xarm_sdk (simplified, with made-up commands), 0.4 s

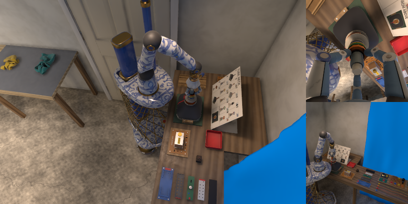R 316 188 248, 0 0 -100, 87 -50 0, 36, tips 0 -24 144, 23 15 145, -23 14 145. Base. Camera 786 -461 1366, -45 30 -84, 65 75 -8
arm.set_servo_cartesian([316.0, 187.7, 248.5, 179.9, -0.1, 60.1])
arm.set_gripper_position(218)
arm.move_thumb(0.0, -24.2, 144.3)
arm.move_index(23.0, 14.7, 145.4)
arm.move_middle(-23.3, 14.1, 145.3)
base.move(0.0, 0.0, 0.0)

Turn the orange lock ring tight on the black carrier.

arm.set_servo_cartesian([313.3, 186.5, 243.2, 179.9, 0.0, 36.9])
arm.set_gripper_position(230)
arm.move_thumb(0.0, -32.5, 145.8)
arm.move_index(26.4, 15.2, 145.4)
arm.move_middle(-26.4, 15.1, 145.1)
base.move(0.1, -0.1, 0.0)
